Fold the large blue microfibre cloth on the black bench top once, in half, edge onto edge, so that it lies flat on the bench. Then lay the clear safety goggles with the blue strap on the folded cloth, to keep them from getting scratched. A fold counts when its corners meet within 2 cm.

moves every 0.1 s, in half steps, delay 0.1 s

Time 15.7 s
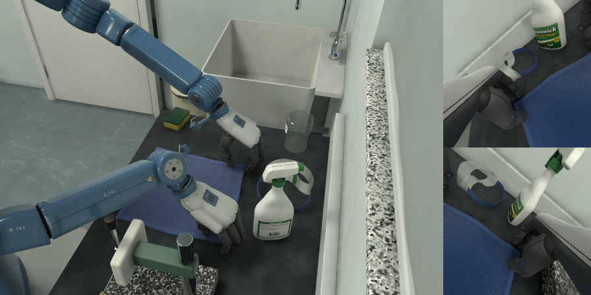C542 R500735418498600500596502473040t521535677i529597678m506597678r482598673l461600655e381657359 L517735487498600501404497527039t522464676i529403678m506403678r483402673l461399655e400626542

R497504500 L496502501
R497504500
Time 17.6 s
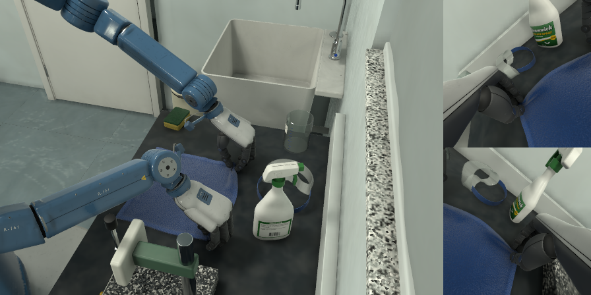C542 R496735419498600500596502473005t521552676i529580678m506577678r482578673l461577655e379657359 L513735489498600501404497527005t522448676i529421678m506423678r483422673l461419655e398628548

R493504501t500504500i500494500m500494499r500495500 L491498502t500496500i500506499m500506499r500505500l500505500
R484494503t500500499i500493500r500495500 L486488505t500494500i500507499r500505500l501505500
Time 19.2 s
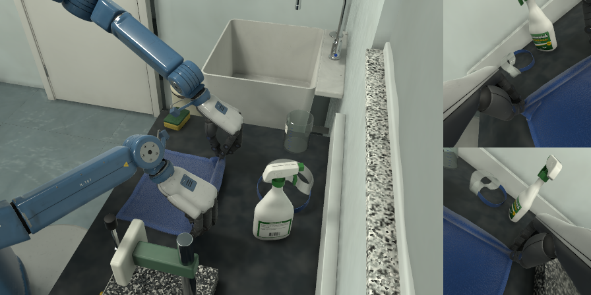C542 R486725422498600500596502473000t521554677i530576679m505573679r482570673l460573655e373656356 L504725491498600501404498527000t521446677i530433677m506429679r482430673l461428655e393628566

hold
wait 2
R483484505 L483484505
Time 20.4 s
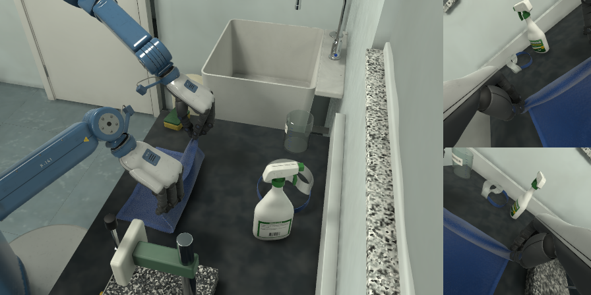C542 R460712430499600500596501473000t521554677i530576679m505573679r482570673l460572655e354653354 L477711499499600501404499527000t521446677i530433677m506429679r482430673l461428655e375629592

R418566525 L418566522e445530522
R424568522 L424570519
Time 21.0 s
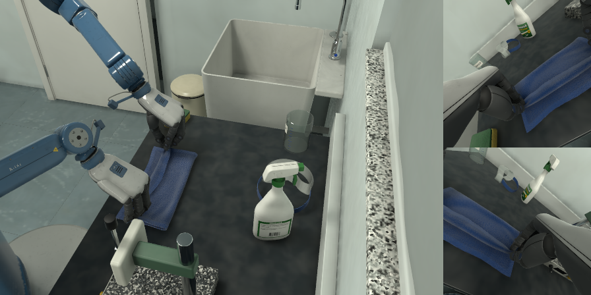C542 R439730436498600500596502473000t521554677i530576679m505573679r482570673l460572655e339652359 L456729505498600501404498527000t521446677i530433677m506429679r482430673l461428655e360637597

R494502502
hold
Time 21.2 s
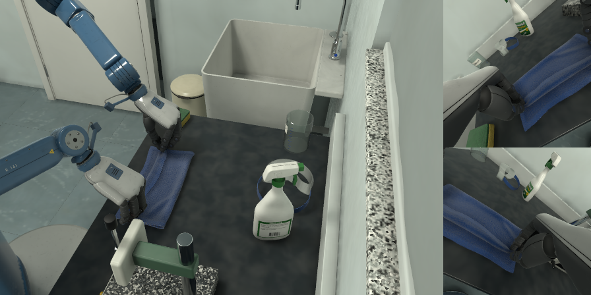C542 R437731437498600500596502473000t521554677i530576679m505573679r482570673l460572655e337652360 L453731506497600501404497527000t521446677i530433677m506429679r482430673l461428655e358638597

L499498499500500500500
L497498500
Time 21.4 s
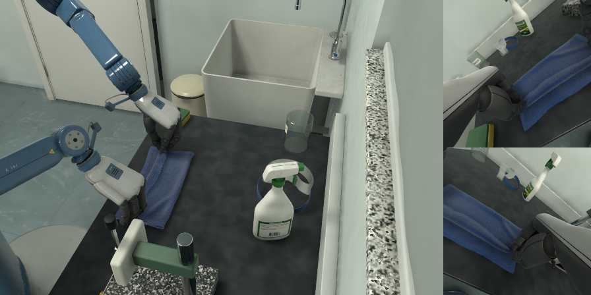C542 R437732437498600500596502473000t521554677i530576679m505573679r482570673l460572655e337652360 L454731505497600501404497527000t521446677i530433677m506429679r482430673l461428655e359638597

L496498501
L487498503
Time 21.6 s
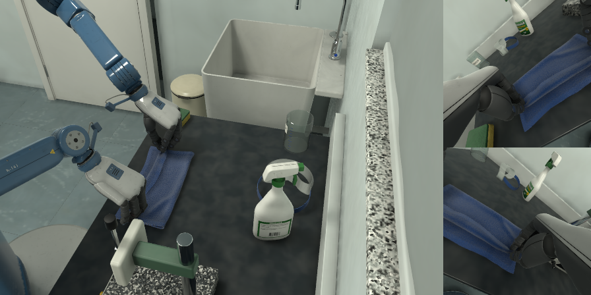C542 R437732437497600501596503473000t521554677i530576679m505573679r482570673l460572655e337652360 L454731505497600501404497527000t521446677i530433677m506429679r482430673l461428655e359638597

L481498506
L486498505
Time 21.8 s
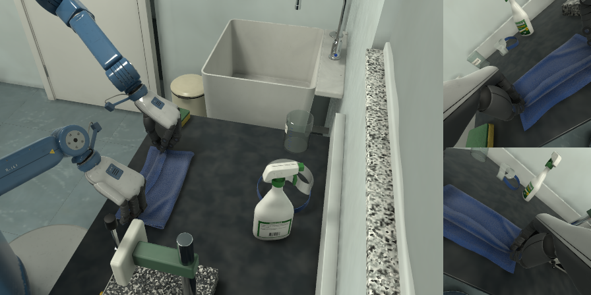C542 R437732437497600501596503473000t521554677i530576679m505573679r482570673l460572655e337652360 L452731506497600501404497527000t521446677i530433677m506429679r482430673l461428655e357638598

hold
hold
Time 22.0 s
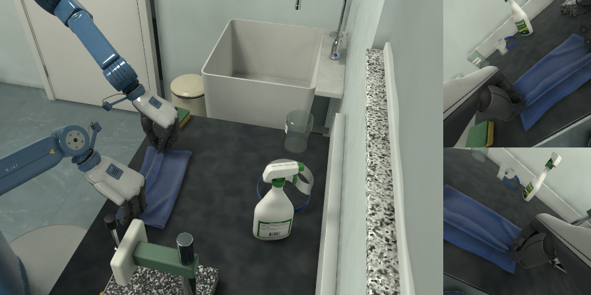C542 R437732437497600501596503473000t521554677i530576679m505573679r482570673l460572655e337652360 L451731506497600500404497527000t521446677i530433677m506429679r482430673l461428655e357638599

hold
hold
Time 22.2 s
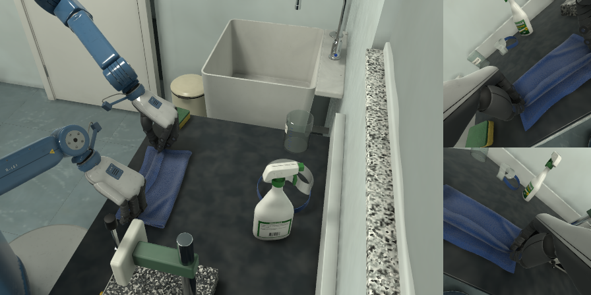C542 R437732437497600501596503473000t521554677i530576679m505573679r482570673l460572655e337652360 L451731506497600500404497527000t521446677i530433677m506429679r482430673l461428655e357638598

hold
L499500501
hold
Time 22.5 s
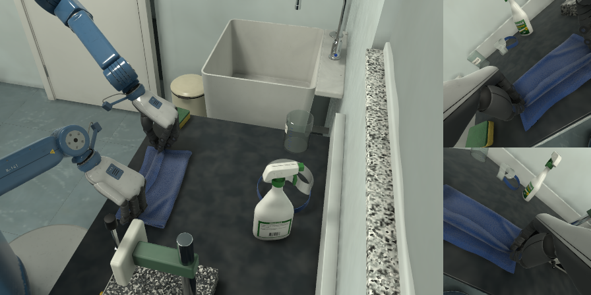C542 R437732437497600501596503473000t521554677i530576679m505573679r482570673l460572655e337652360 L451731506497600501404497527000t521446677i530433677m506429679r482430673l461428655e357638599

hold
hold
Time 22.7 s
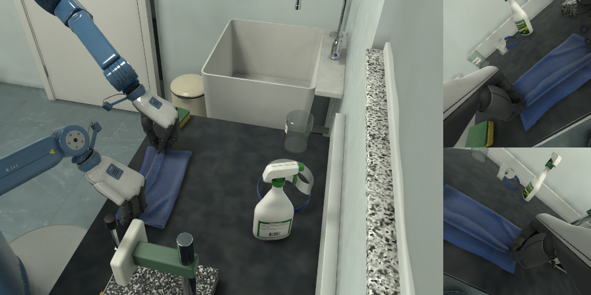C542 R437732437497600501596503473000t521554677i530576679m505573679r482570673l460572655e337652360 L451732506497600500404497527000t521446677i530433677m506429679r482430673l461428655e357638598

R494498502t501514495i499493497m500496497r500503500l500503500 L499496501t501487496i500498501m500503498r500498500l499497500
R491498502t501502498i500504499m500507499r500510500l499507500 L499494501t501499498i500490502m500492499r499490500l497488501
R491498502t500488499i500517501m500517499r499525502l499517500 L497492500t500512499i500478501m500480499r500480500l499480501
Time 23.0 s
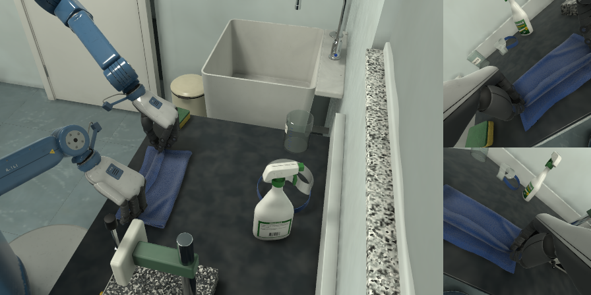C542 R437732437497600501596503473000t521554677i530576679m505573679r482570673l460573655e337652360 L451731506497600500404497527000t521446677i530432677m506429679r482430673l461427655e357638598

R491498502t500483500i500518500r500518500l500520500 L496490498t500517500i500476500m500483499l500481500
R491498502t500484501i500515499m500515500l501514500 L495486494501500501500t500515501m500484500r501489499
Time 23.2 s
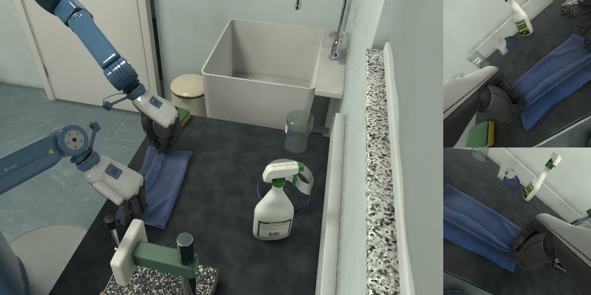C542 R436732437498600500596503473007t522553676i530582679m505581678r482582673l460581655e336652360 L451731506497600500404497527004t522447676i530424680m506420678r482420673l459415656e357638599

R491498502t500493500i500505499r500506499l501510500e503500497 L495484491501500504500m500493500r500492500l501493499e521488500
R491498502 L504488489502500509500
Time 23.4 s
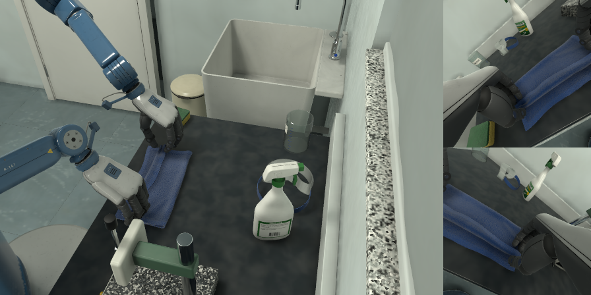C542 R435732438498600500596502473034t521538677i530595678m505593678r482591673l460595655e336652360 L451729505496600501404496527033t521461677i530406678m506407678r483409672l460405655e359637599

R493498501 L515496492503500513500m500499500
R493498501 L512504495503500513500
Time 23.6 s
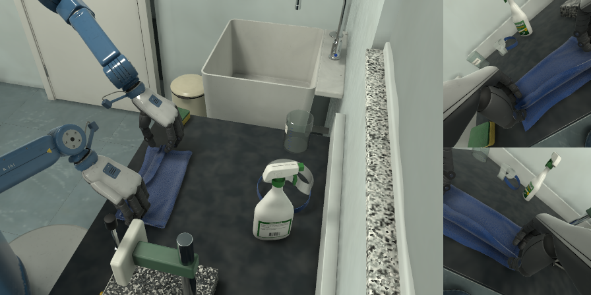C542 R434732438498600500596502473036t522538676i530595678m505595678r482596673l461598655e336652359 L452728504493600502404492527036t522462677i530405678m506405678r482405673l461402655e363635597

R490498501 L499510501504500510500
R487496501501500504500 L480506504502500509500
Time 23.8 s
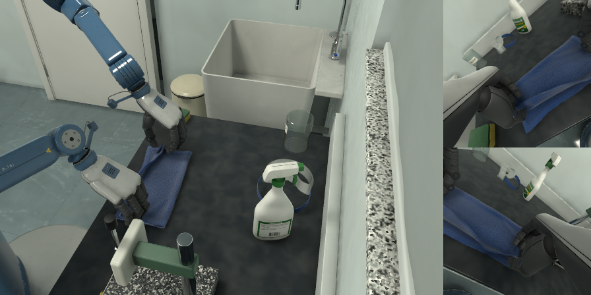C542 R434732438497600501596503473036t522538676i530595678m505596678r482596673l461599655e335652359 L453730504488599503405487527036t522462677i530405678m506405678r482405673l461402655e365635596

R486494499502500509500 L462500512501500507500
R480494502502500509500 L449498515
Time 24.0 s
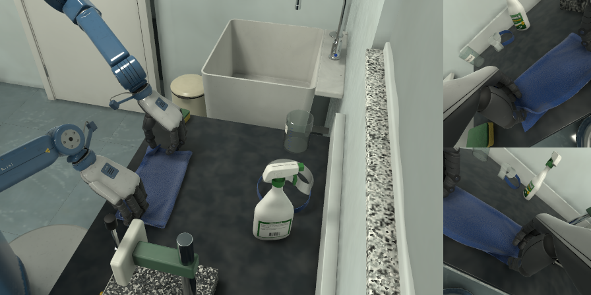C542 R433732438496600501596504473036t522538676i530595678m505596678r482596673l461599655e335651359 L451730504485599504405484527036t522462677i530405678m506405678r482405673l461402655e365634596

R471494504502500509500 L442498516501500501500
R465494509502500509500 L441498515
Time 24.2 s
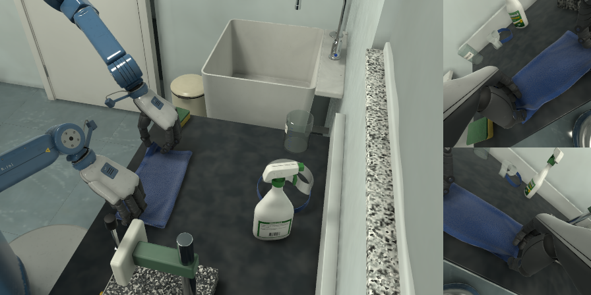C542 R430731438492600502596508473036t522538676i530595678m505596678r482596673l461599655e334651359 L444730507484599504405483527036t522462677i530405678m506405678r482405673l461402655e360635600

R464494511502500509500 L443498513e467496526
R464496511502500509500 L444498515
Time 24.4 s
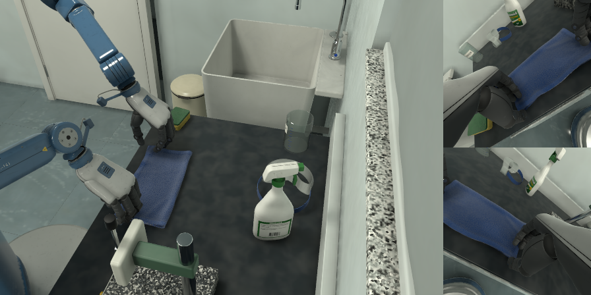C542 R427731439489599503596511473036t522538676i530595678m505596678r482596673l461599655e333650359 L440730508484599505405483527036t522462677i530405678m506405678r482405673l461402655e358635601

R467494508502500509500 L449494515
R478480506e500498497 L470482508499500499500
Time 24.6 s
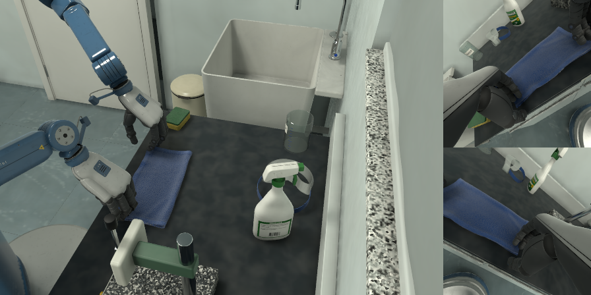C542 R423730440486599504595514473036t522538676i530595678m505596678r482596673l461599655e332650359 L434730510484599505405483527036t522462677i530405678m506405678r482405673l461402655e354635604

R496466501499500499500e505498493 L496468501499500496500
R523456493496500493500 L525458492498502494500
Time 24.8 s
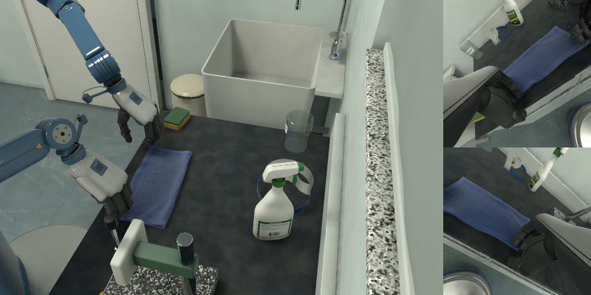C542 R421729441484599505595516473036t522538676i530595678m505596678r482596673l461599655e331649358 L430728511485599504405484527036t522462677i530405678m506405678r482405673l461402655e351634607

R546454486498498491500 L548456487499502493500
R561458481498498491500 L562458483499500493500
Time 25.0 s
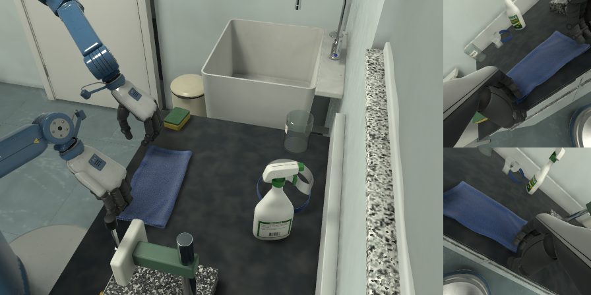C542 R423724440487599503595513472036t522538676i530595678m505596678r482596673l461599655e332649358 L432724510487599503405487527036t522462677i530405678m506405678r482405673l461402655e351633607

R562468480498500491500 L562466480496500493500e542490484
R549478486 L549476486498500494500
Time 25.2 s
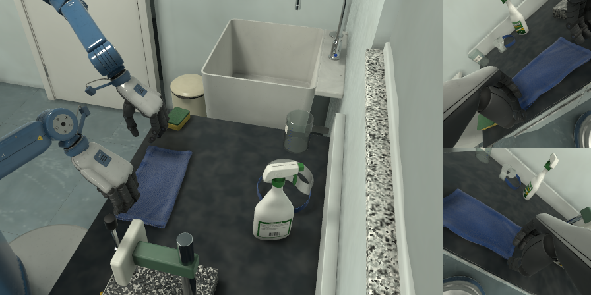C542 R430719438490599502596510473036t522538676i530595678m505596678r482596673l461599655e336650357 L439720508490599503404489527036t522462677i530405678m506405678r482405673l461402655e355632606

R530484492499500496500 L532482491499500496500
R513490497 L512490495
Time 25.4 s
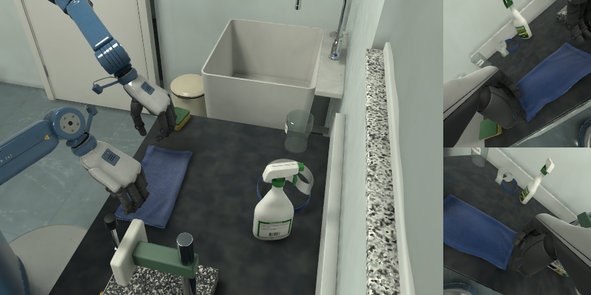C542 R436717436492600502596508473036t522538676i530595678m505596678r482596673l461599655e339651356 L446717506492600502404492528036t522462677i530405678m506405678r482405673l461402655e359631604

hold
L496498501
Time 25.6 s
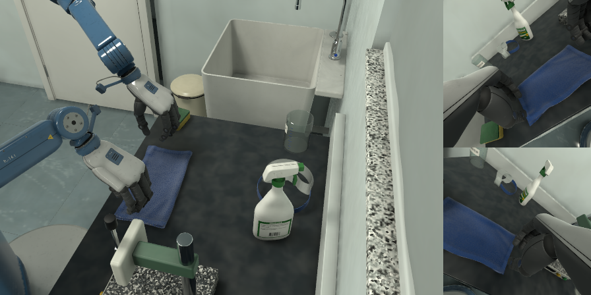C542 R438716436493600502596507473036t522538676i530595678m505596678r482596673l461599655e340651356 L448716505492600502404492528036t522462677i530405678m506405678r482405673l461402655e361631603

hold
hold
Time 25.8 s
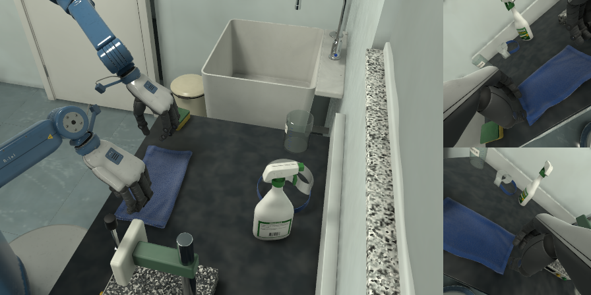C542 R438716436493600502596507473036t522538676i530595678m505596678r482596673l461599655e340651356 L448716505493600502404492528036t522462677i530405678m506405678r482405673l461402655e360631604

hold
hold
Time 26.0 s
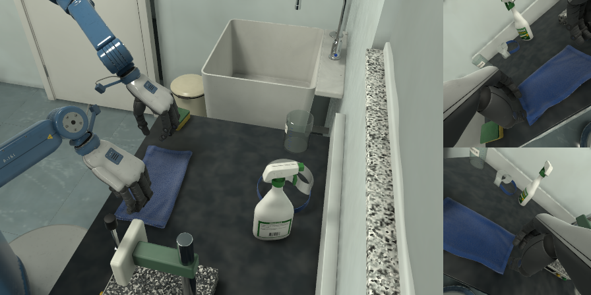C542 R438716436493600502596507473036t522538676i530595678m505596678r482596673l461599655e340651356 L448716506493600502404492528036t522462677i530405678m506405678r482405673l461402655e360631604

hold
hold
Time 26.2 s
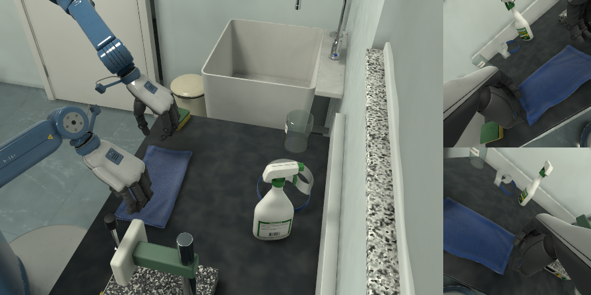C542 R438716436493600502596507473036t522538676i530595678m505596678r482596673l461599655e340651356 L448716505493600502404492528036t522462677i530405678m506405678r482405673l461402655e360631604

R497494500e507496499 L497492500
R497482500e508484501 L499480501e500482500
R499464501e505470503 L499464501e500466500
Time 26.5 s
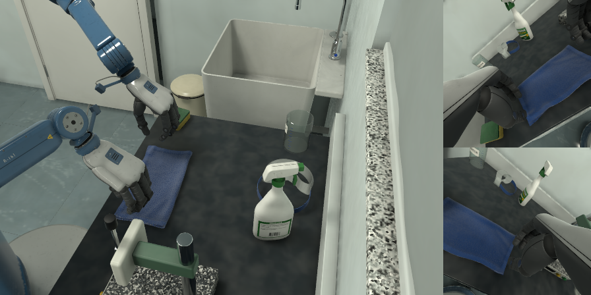C542 R438716436493600502596507473036t522538676i530595678m505596678r482596673l461599655e340651356 L448716505493600502404492528036t522462677i530405678m506405678r482405673l461402655e360631604

R499452501e504462504 L497452500e501456501
R497448500e503460503 L496446501e501454501
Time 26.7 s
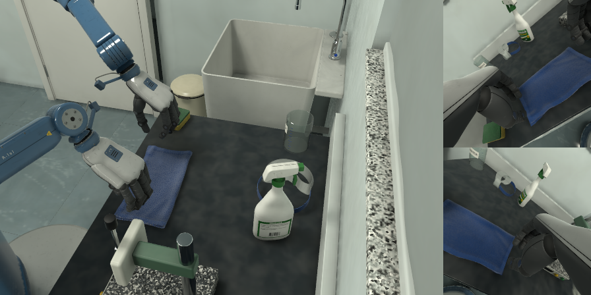C542 R438711436493600502596507473036t522538676i530595678m505596678r482596673l461599655e341645356 L448711505493600502404493528036t522462677i530405678m506405678r482405673l461402655e360625604

R496450501e504462502 L496450501e501456501
R496460501e504462502 L499460501e500460500
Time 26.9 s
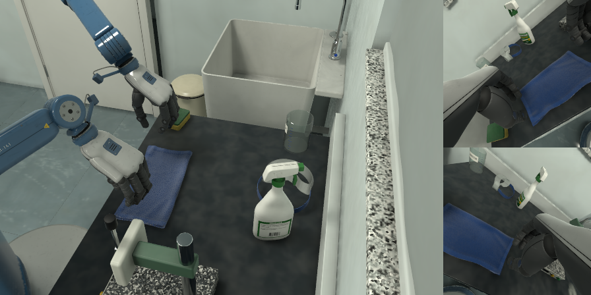C542 R438707436493600502596507473036t522538676i530595678m505596678r482596673l461599655e341643356 L448706505493600502404493528036t522462677i530405678m506405678r482405673l461402655e360623604

R499476501e504468504 L499478501e500468497
Le500484497
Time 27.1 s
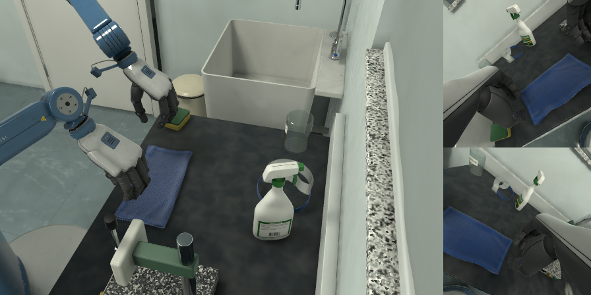C542 R438702436493600502596507473036t522538676i530595678m505596678r482596673l461599655e341638356 L448702505493600502404493528036t522462677i530405678m506405678r482405673l461402655e360618604

R497498500
hold
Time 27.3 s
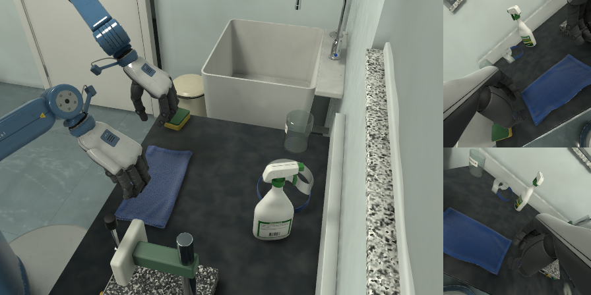C542 R438701436493600502596507473036t522538676i530595678m505596678r482596673l461599655e341636356 L448701506493600502404492528036t522462677i530405678m506405678r482405673l461402655e360616603

hold
hold
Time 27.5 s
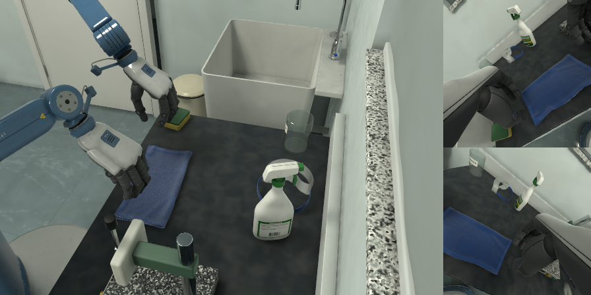C542 R438701436493600502596507473036t522538676i530595678m505596678r482596673l461599655e340636356 L448701506493600502404492528036t522462677i530405678m506405678r482405673l461402655e360616603

R517498507500494500500t500496500i500503500m500503500r500503500l500503500 L500496516
R539500514500484500500t500493500i500507500m500506500r500506500l500507500 L508496533501500501500
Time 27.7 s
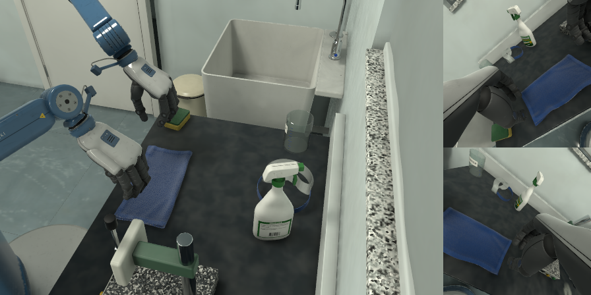C542 R438701436493600502596507473036t522538676i530595678m505596678r482596673l461599655e340636356 L448701506493600502404493528036t522462677i530405678m506405678r482405673l461402655e360616603

R564500524499476501500t500490500i500510500m500509500r500509500l500510500 L516496558502500506500
R582502529497468500500t500489500i500511500m500510500r500510500l500510500e611510487 L522494574502500509500
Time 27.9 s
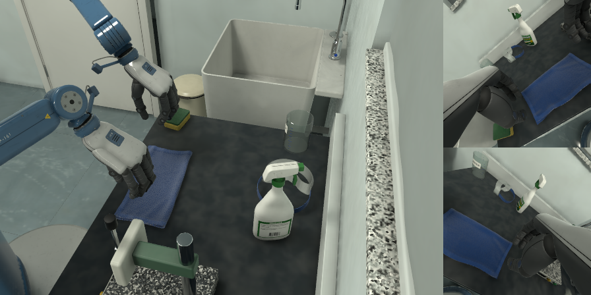C542 R444702438493600501598507481046t521533676i530600678m505600678r482601673l460604656e350638355 L449701510492600502404491528036t522462677i530405678m506405678r482405673l461402655e360613606

R593502533497464500500t500492500i500508500m500509500r500508500l500508499e626504482 L525494582502498509500
R596500533500462500500e624496486 L521494575502498509500
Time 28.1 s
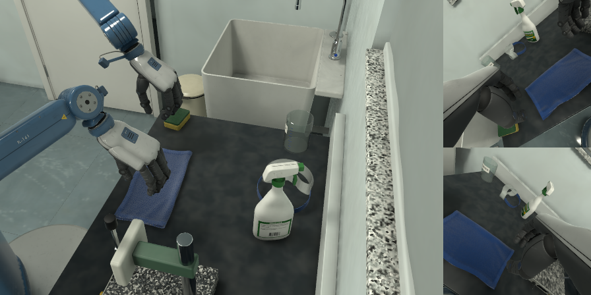C542 R451702440493600499599507490057t521528676i530606678m505605678r482606673l460609656e357638354 L451701517489599503405489527036t522462677i530405678m506405678r482405673l461402655e360611608

R594498531500462500500e620492490 L513494557501500507500
R594498531501464499500e618486494 L508492536501500504500
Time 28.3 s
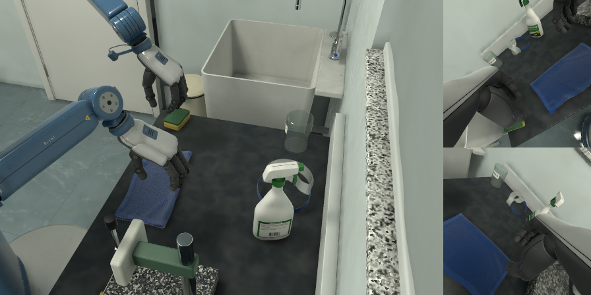C542 R462703444492600497600508504065t521524676i530609678m505610678r482610673l460613655e371638352 L454701525486599504405485527036t522462677i530405678m506405678r482405673l461402655e361607611

R594500531501464499500 L500496518
R596500533501462499500
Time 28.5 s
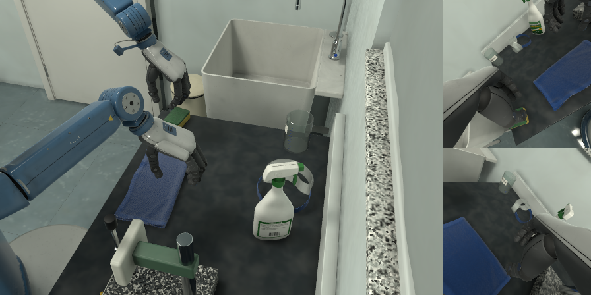C542 R473703447492600495598509518065t521523676i530610678m505611678r482610673l460614655e384637352 L455700529484599504405483527036t522462677i530405678m506405678r482405673l461402655e361605613

R597500534501462499500
R597498534501464499500
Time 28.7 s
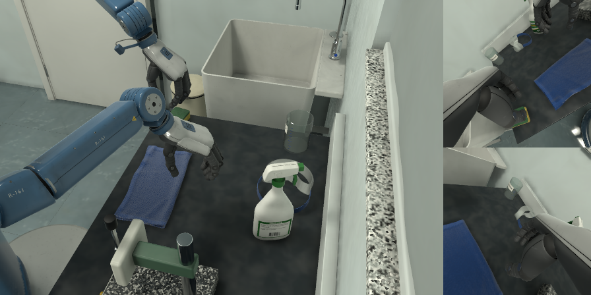C542 R483704450492599494594509532066t521523676i530610678m505611678r482610673l460614655e396635352 L455700530484599504405483527036t522462677i530405678m506405678r482405673l461402655e361605613

R600498534501464499500
R601498536501464499500
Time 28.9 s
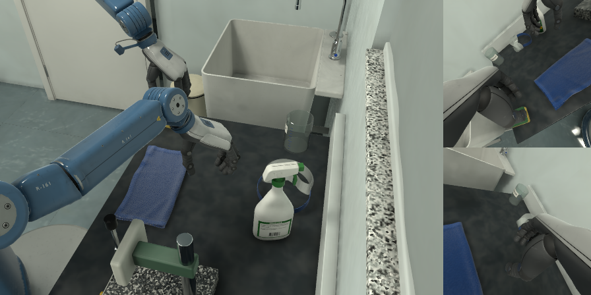C542 R497704455493599492587511548066t521523676i530610678m505611678r482610673l460614655e414631356 L455700530484599505405483527036t522462677i530405678m506405678r482405673l461402655e361605613

R603496535501464499500
R601496536501462499500
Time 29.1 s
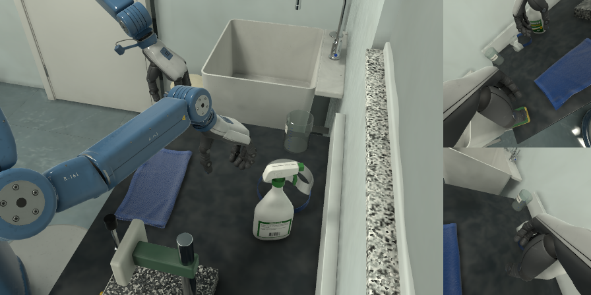C542 R506705457493599490582511557066t521523676i530610678m505611678r482610673l460614655e419629358 L455700530484599505405483527036t522462677i530405678m506405678r482405673l461402655e361605613

R601496536501462499500
R601498536503464497500
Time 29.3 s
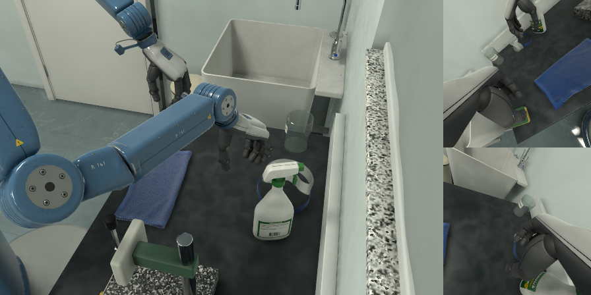C542 R517705461494599489572512568066t521523676i530610678m505611678r482610673l460614655e430626363 L455700530484599505405483527036t522462677i530405678m506405678r482405673l461402655e361605613

R601502536503464497500
R598506536500466497500
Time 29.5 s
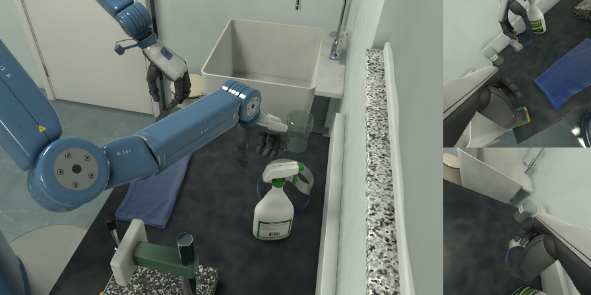C542 R529705464495599488562513577066t521523676i530610678m505611678r482610673l460614655e439624370 L455700530484599505405483527036t522462677i530405678m506405678r482405673l461402655e361605613

R596510536500474497500
R587514532500484497500
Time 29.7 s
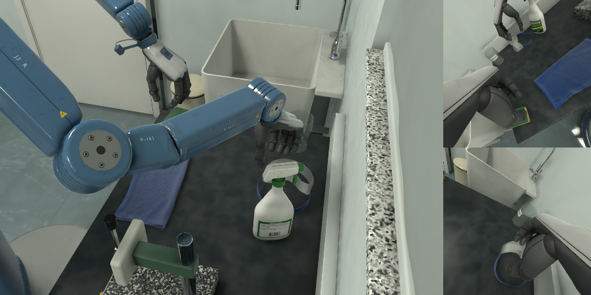C542 R543707469496599487549513586066t521523676i530610678m505611678r482610673l460614655e451621386 L455700530484599505405483527036t522462677i530405678m506405678r482405673l461402655e361605613

R565514525502490496500
R541510517502494496500
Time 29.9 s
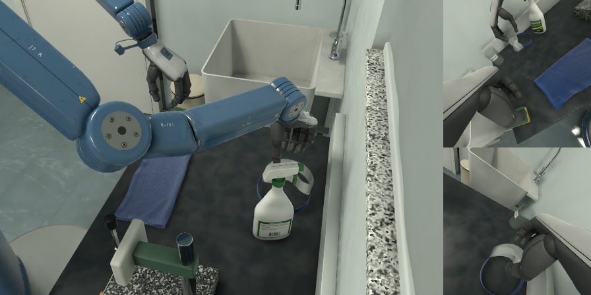C542 R550708471496599487545513588066t521523676i530610678m505611678r482610673l460614655e454620391 L455700530484599505405483527036t522462677i530405678m506405678r482405673l461402655e361605613

R518504508
hold
